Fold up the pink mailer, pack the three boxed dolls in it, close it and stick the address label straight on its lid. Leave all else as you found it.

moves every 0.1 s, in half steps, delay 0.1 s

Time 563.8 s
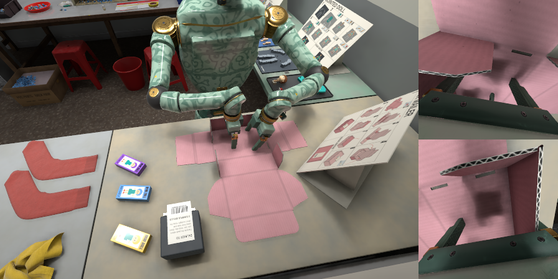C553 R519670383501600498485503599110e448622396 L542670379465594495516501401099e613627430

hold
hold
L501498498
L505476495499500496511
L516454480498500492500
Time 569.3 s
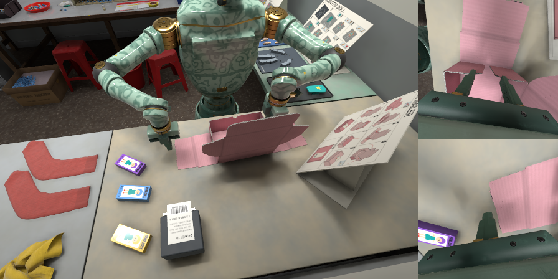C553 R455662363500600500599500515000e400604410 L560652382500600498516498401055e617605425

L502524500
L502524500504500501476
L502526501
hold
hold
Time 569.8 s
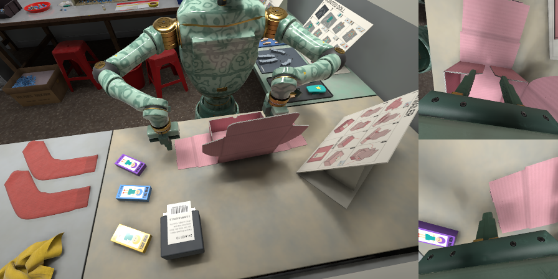C553 R455662363500600500599500515000e400604410 L560653382500600499516499401031e617606425

L500512500502500500500
hold
hold
hold
hold
R502514489500496500500 L500514500
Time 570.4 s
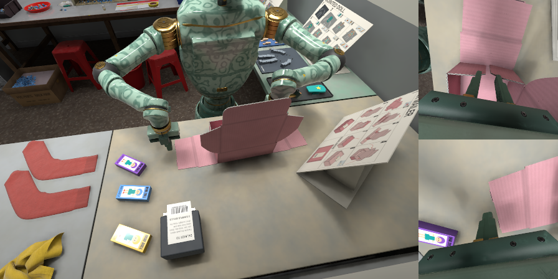C553 R455662363500600500599500515000e400604410 L560654382500600499516499401030e617606425

R503526479500494500500 L500516500
R504534474500492500500 L500518500
R505532476500492500500 L502520500
R503528485 L502520500
R504524493 L502522500
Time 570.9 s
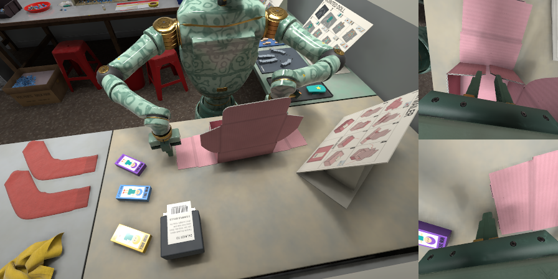C553 R456668358500600500598500520000e404608408 L560654382500600499516499401029e617606425

R515514501
R528506506
R526502504
R515498501
R508486500
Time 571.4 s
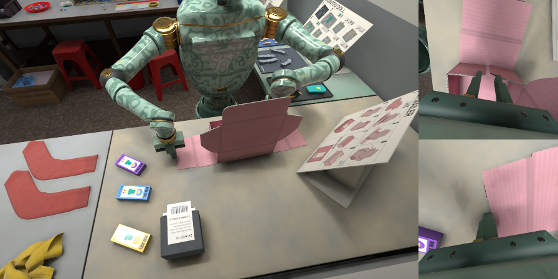C553 R459671359499600500598501520000e406609406 L560654382500600499516499401029e617606425

R511468502
R515448503
R521436503500498498500
R530434505
R539436507
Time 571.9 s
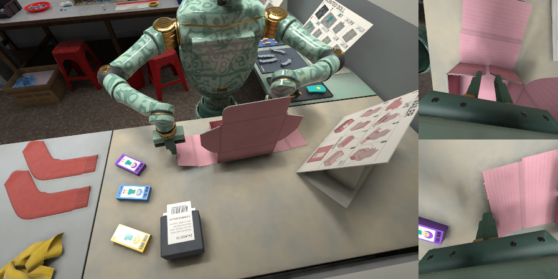C553 R461660359499600500598501521000e406602405 L560654382500600499516499401029e617606425

R545448508
R541464507
R500502498
R456540488
R439566485
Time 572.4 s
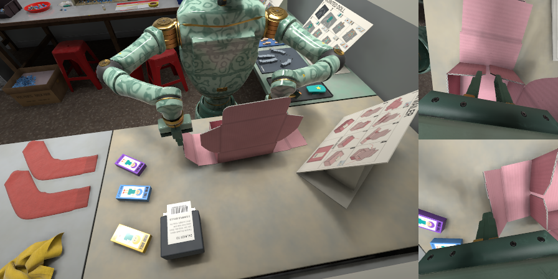C553 R465652360500600500598500521000e407600404 L560654382500600499516499401029e617606425

R450572489
R474570494
R495560497
R512536499501500496500
R521510503502500489500
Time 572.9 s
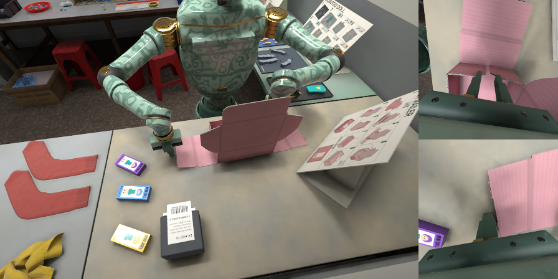C553 R457669358500600500598500521000e405608407 L560654382500600499516499401029e617606425

R523480503503500487500
R521458503504500489500
R530446505503500487500
R541446509504500483500
R552454511505500478500
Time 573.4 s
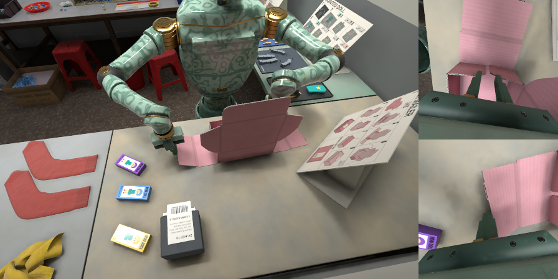C553 R463661359511599502597488521000e404605407 L560654382500600499516499401029e617606425

R558462511505500478500
R562472512502500491500
R565474514499500506500
R571466514498498511500
R571456514499500504530
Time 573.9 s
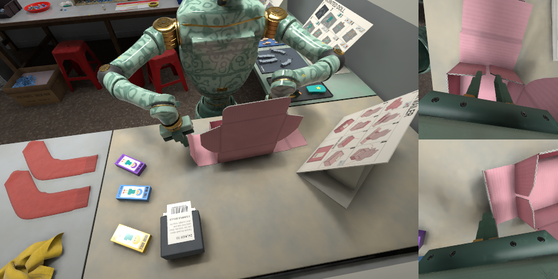C553 R477652363518598504596482520000e411602402 L560654382500600499516499401029e617606425

R552466511501500496500
R528480506502500489500
R511492502502500491500
R504498499
hold
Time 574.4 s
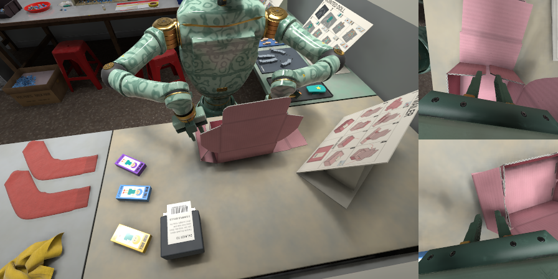C553 R486646364522598504595478520030e414600400 L560654382500600499516499401029e617606425

hold
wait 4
R503504497
hold
hold
hold
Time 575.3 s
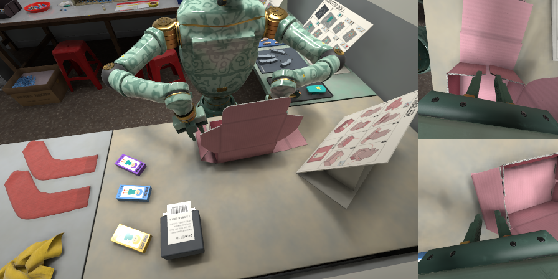C553 R487646364522598504595478520030e414600400 L560654382500600499516499401029e617606425

R506504499504500489530 L500520500
R513510501506500480540 L500518500
R517518502506500472540 L500516500
R524522505505500470537 L500514500
R534520506505500470500
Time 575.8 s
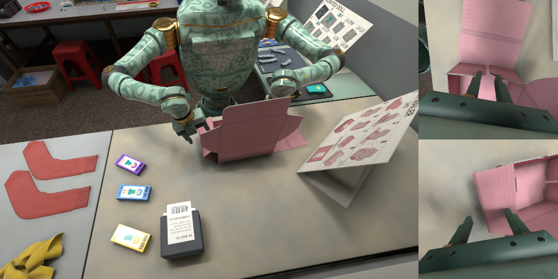C553 R489649365536593507591464520086e410606403 L560654382500600499516499401029e617606425

R545516508506500474491 L500512500
R547514510504500483500
R547512510504500489500
R545506510503500493500
R539502509500500498481
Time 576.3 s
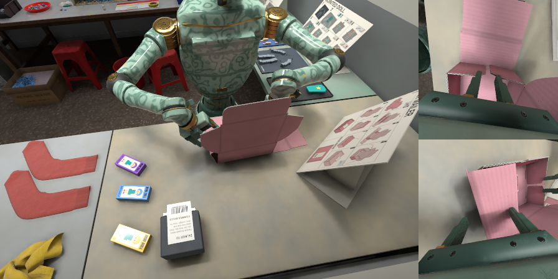C553 R500652367551585511583447518090e414612402 L560654382500600499516499401030e617606425

R532506507499500504500
R526512504498500509500
R517514502497500515500
R513512503497500521495
R509510502495500524500
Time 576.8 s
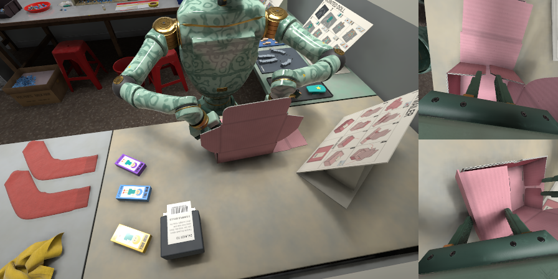C553 R507654369545589509587454518067e420611398 L560654382500600499516499401030e617606425

R507508503495500524496
R504512501495500524500
R502516501495500524495
R500520500495500524500
R498526499494498526491
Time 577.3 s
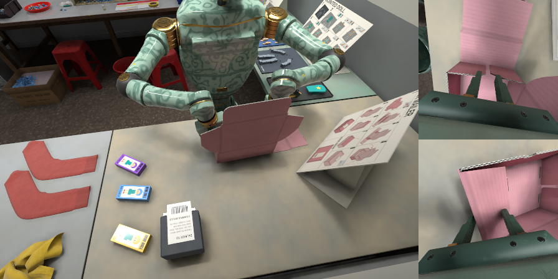C553 R507656369525597505595475519059e428605394 L559654382500600499516499401030e617606425

R493530496487500525500
R492534494479502523490
R486534491471502517500
R485532487467500510490
R482522484464502502487
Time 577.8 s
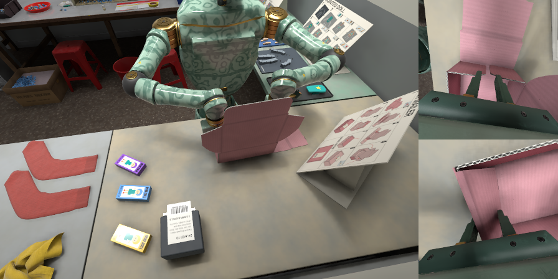C553 R504663367505599488598498521032e432604393 L560654382500600499516499401030e617606425

R481512482462502494476
R482508486464500494500e465526516
R488508491469500497500
R497506495479500499500
L502514500
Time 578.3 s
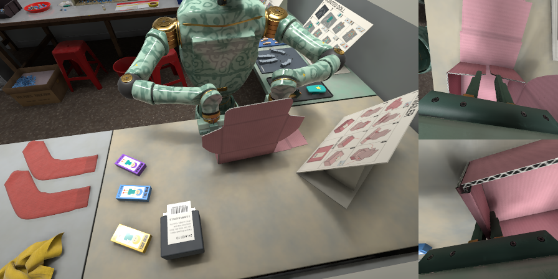C553 R502664364508591459598501521010e426608396 L560654382500600499516499401030e617606425

R498504500
R498506500500502500495
R498512500
R498518500
R498526500
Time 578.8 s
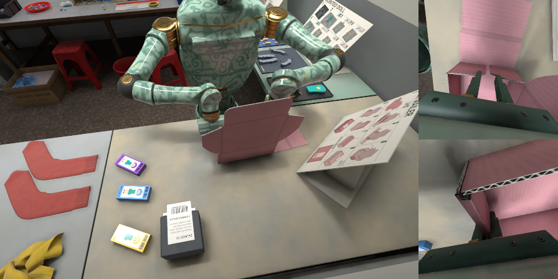C553 R502664364509590457598501521009e426608396 L560654382500600499516499401030e617606425

R498534500 L502508500
R498540500 L506476501502494500500
R498542500 L515446503502484500500
R498542500502502500509 L536448506500460500500
R498542500 L556476510500436502500
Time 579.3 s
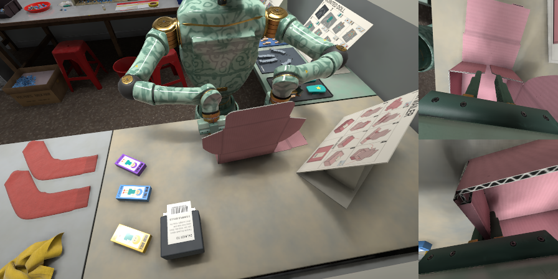C553 R502666365509590457598501521010e426611396 L562647383500600499524499403031e620599427

L567494513500424502500
L571500512500422502469
L573506512502422500500
R499522496 L574512510502422500500e539498546
L574518510500422500500
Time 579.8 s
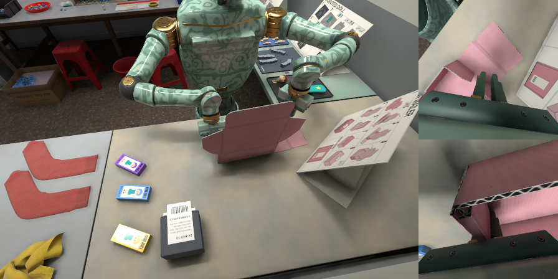C553 R502668365509590458598500521010e426611396 L580646387500600499580499440000e632595438

L574524510500424500500
L574528508500424502500
L573536506500426502500
R499522494 L564560502502436500500
L553578498502452500500
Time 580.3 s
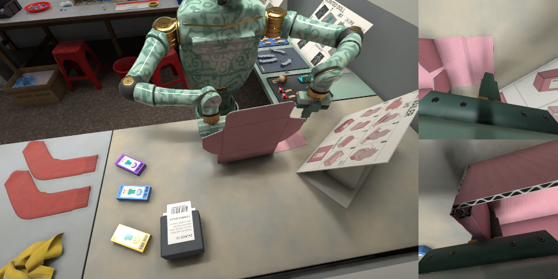C553 R502668365509591458598500521010e426611396 L599653389500600499600500503000e639597450

L532558497500472500500
L514522499
L501502498
hold
hold
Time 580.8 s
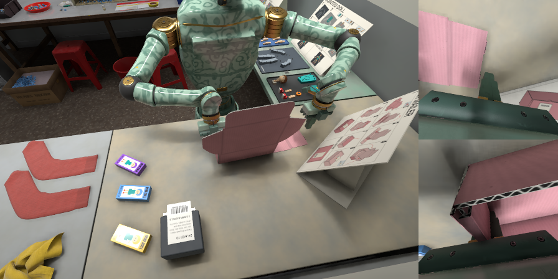C553 R502668365509591459598500521010e426611396 L605663390501600500598500521000e640600452

hold
L499502496
L499502494
hold
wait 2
R499524494 L502528500502498501500
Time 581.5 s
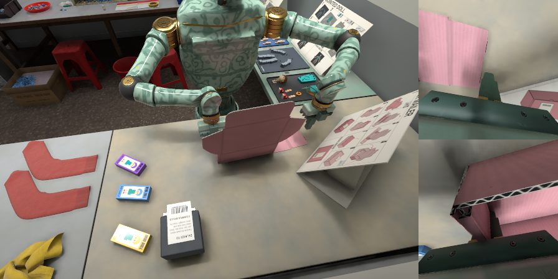C553 R502668365509591459598500521010e426611396 L604663389501600500598499520000e640600451

R499526494 L503552503502496501500
L503552503
R499528494 L498532499500498500500
L484514493
L473506490
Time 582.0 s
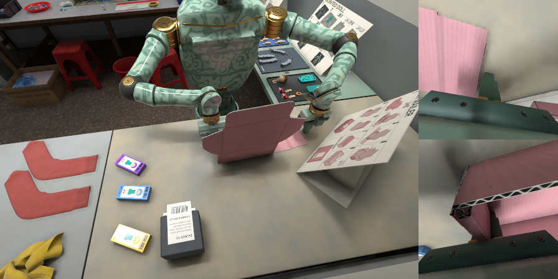C553 R502668365509591459598500521010e426611396 L605671390500600500597500522000e639604451

R499520494 L475504491
R499516494496500499504 L486502493
R501514494 L491488496
L491470496
L485450495
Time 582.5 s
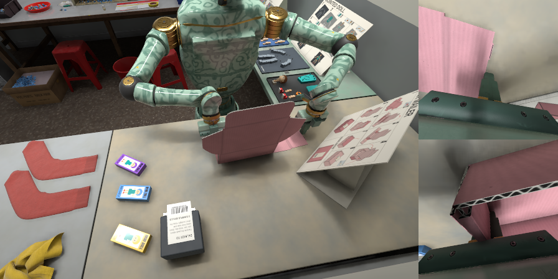C553 R502668365508591459598501521009e426611396 L602670389501600501597499523000e639603449

L478436495
L470432493
L463436492
R499514496 L457448490
L459466491
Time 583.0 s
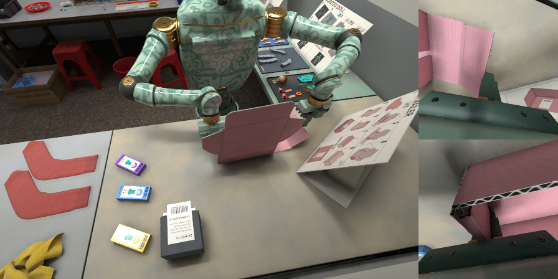C553 R502668365508591459598501521009e426611396 L596654388501600501597499523000e637596445

L500502498
L545540508
L560566513
L549574509
L526570504
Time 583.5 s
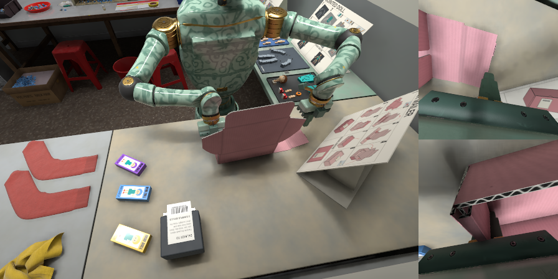C553 R502668365508591459598501521009e426611396 L602661389500600501597500523000e639600450

L506560501
L489536496497500505500
L480510494496500511500
L478478495497500513500
L478456495498500511500
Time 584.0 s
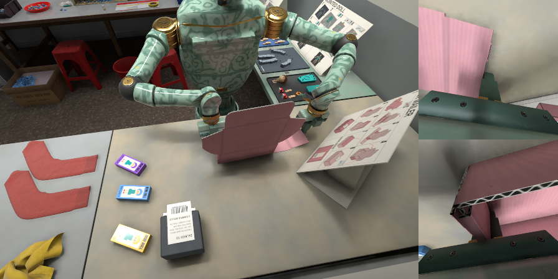C553 R502668365508591459598500521009e426611396 L601671389495600499597505523000e640604451

L470446493497500513500
L461448491496500517500
L452454489495500522500
L444462488497502521500
L440470487500502508500
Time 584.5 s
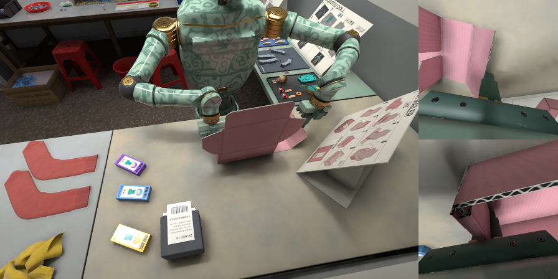C553 R502668365508591459598501521009e426611396 L593658387481598495595519522000e640601451

L437474486503500493500
L431464485502500489500
L428456484501500496530
L448464487499500506500
L472482492497500513540
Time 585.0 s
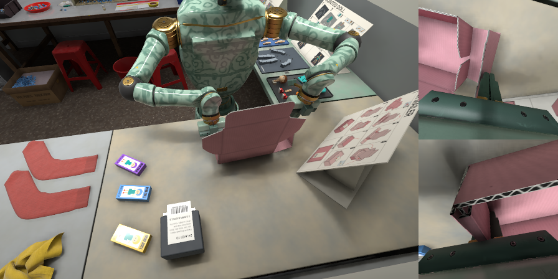C553 R502668365508591459598500521009e426611396 L576649383483598496596517522029e633596439

L487498497496500519530
L487508497495500522530
L483516496494500528500
L476520493493502530515
L467522491495500530500
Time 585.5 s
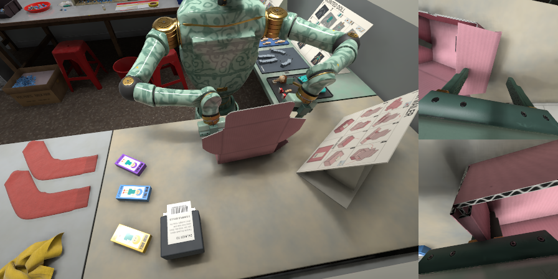C553 R502668365508591459598500521009e426611396 L572649382464593492591537521098e636602444

L457518490496500526490
L452514489496500519500
L452512489496500511500
L457506490
L461502491500500502481
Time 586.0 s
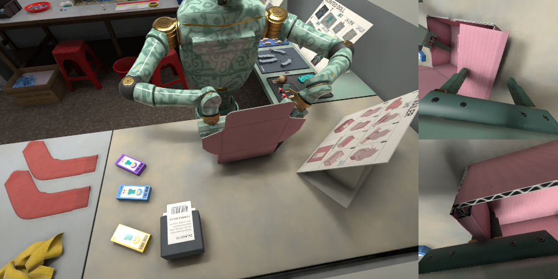C553 R502668365508591459598500521009e426611396 L561653380449585488583553519090e633608442

L469506491501502496500
L476514493502500491500
L482514494503500485500
L487512497505500478496
L493508497505500476500
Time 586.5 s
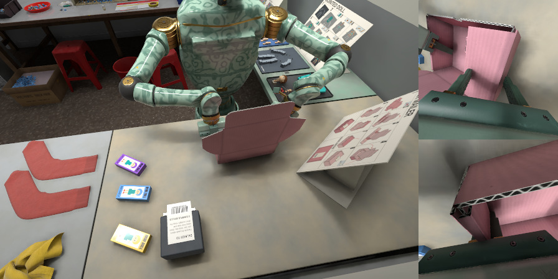C553 R502668365508591459598500521009e426611396 L554655378455589490586546520067e628607435

L495506497505500476496
L498510499505500476500
L498516499505500476495
L502520500507500476500
R501514496495500497500 L504526499506500474491
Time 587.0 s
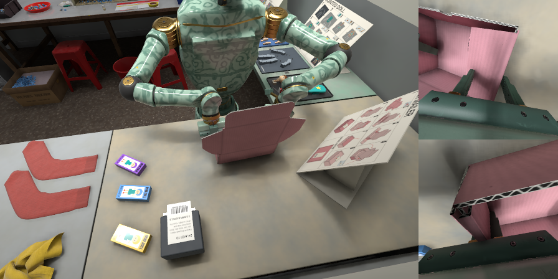C553 R502668365508591459598501521009e426611396 L554657378475597494594525522059e621602428

L508530498500500471500
L510536498491498469490
L518534496481498472489
L519532494472498478486
L523522493468498485500
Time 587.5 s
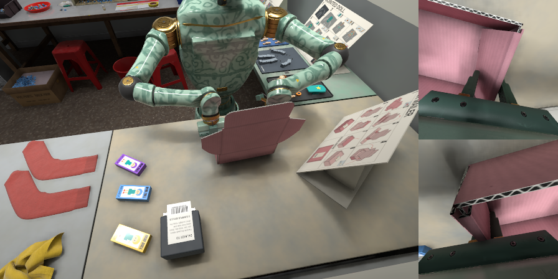C553 R501668365508591459598500520009e426611396 L557664378501599487597502522030e617601424

L522514491465500490490
L521508493465500490479
L515506494467498489500
L507506496480498492500
L501504498493500497497
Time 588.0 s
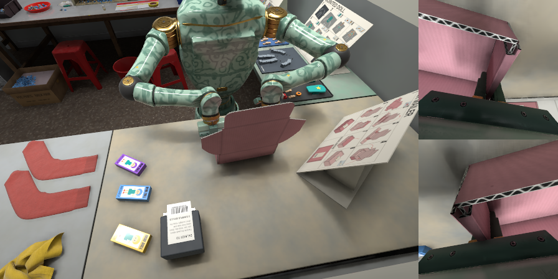C553 R501668365508591459598500520009e426611396 L560665377509591459597500522010e621603427

Le502492500
L502504500500500500495
L502510500
L502518500
L502526500
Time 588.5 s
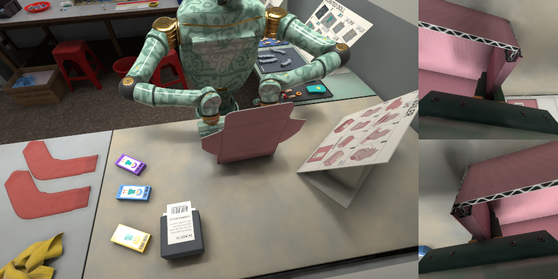C553 R501668365508591459598500520009e426611396 L560665376510590458598500522009e621602427

L502532500
L502538500
L502542500
L502544500502498501509
L502542500
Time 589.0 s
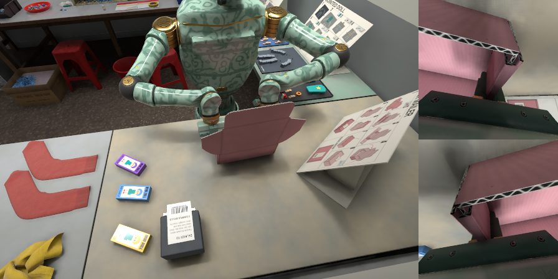C553 R501668365508591459598500520009e426611396 L560666376510590457598500522010e620603427

L501534498
hold
hold
L503526495
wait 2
R501512498 L503524493
R501508498 L503512493
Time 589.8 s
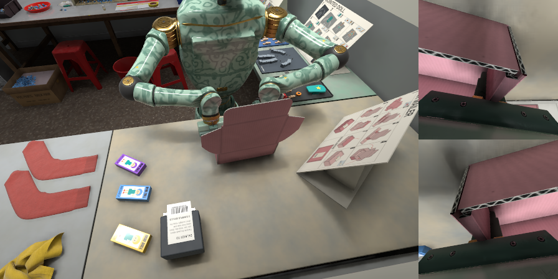C553 R501668365508591459598500520009e426611396 L560669377509591459598500522010e620604427

R503502493 L502502491496498499500
R502502473496492499500 L500498484496492499500
R503500450496486499500 L496500474496484499500
R502502438495482497500 L493502471498482499500
R504502437495482497500 L491502469498482500500
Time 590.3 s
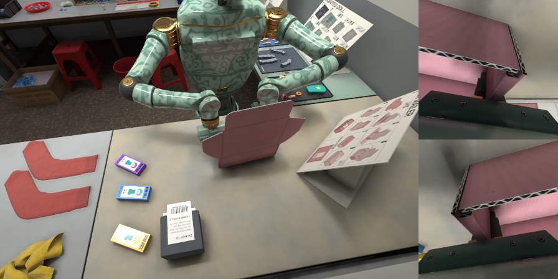C553 R502668357511591459596500528009e426611396 L560668373513590459595500530010e617603425

R506502437495482497500 L493502469498482500500
R506502437495482497500 L491502469500482500500
R506502437497482497500 L489504472500482500500
R506502437497482497500 L489502472498482500500
R508502439497482497500 L489502470498482500500
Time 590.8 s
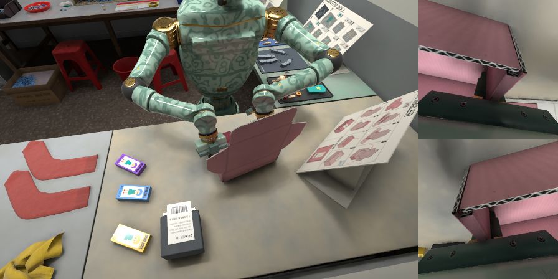C553 R502668341518591462590501543009e429612395 L557668366519590462590500544010e610603420

R509502440497484497500 L489502472498482500500
R506502462497490497500 L494502481
hold
L500502498498498499500
hold
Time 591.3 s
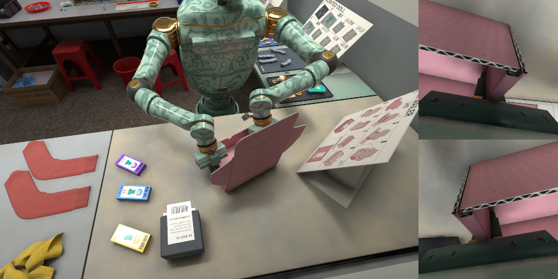C553 R503668333521591463587501550009e433612395 L556668362522590463586501551010e606603417

hold
R504500499497500497526 L500502500500500500525
R502492501 L499492502
R494458512 L493458514
R487418524e465454500 L487416525
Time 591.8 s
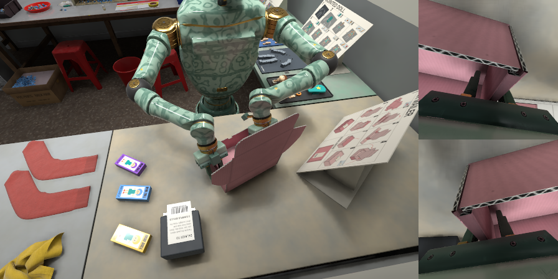C553 R503665334521590463587500550035e431611395 L555665363522590463586500551035e606601417

R481392533 L483394535
R474398537500496502500 L487396534500504498500
R442434542509480510500 L513418520496524501500
R407470548514464517500 L538438506494548501500
R387496555517456521500 L553450500493560504500
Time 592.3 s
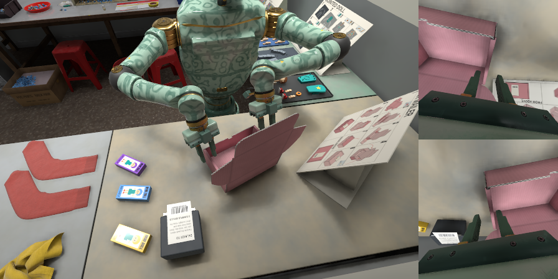C553 R491645343521593468580503560035e418599398 L556642368514589457593502536035e614589422

R380504557517454521537 L556452501493562504489
R379512555517456521500 L556452501491562504500
R377516555518458523500 L556450501490564502500
R381520554517458521500 L554452502490564502500
R377520553517458521500 L554452504490564502500
